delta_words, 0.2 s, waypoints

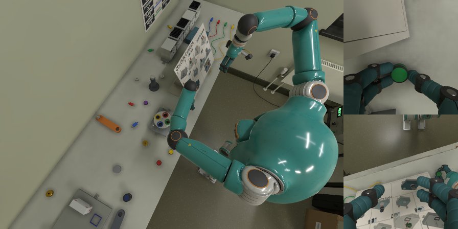R 301 659 556, 1 100 0, -65 0 -76, 50, tips 0 -34 146, 12 33 147, -12 33 147. L 112 948 455, 0 100 0, 75 -1 -66, 20, tips 0 19 145, 12 -19 146, -12 -18 146. Base. Camera 969, 2 92 39, 100 -2 0

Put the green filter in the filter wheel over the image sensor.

R tipaway 0 open 1t500500500i500500500m500500500 L left 32 up 41 near 35 tipaway 0 close 15t500492497i500507498m500507498 B500500500
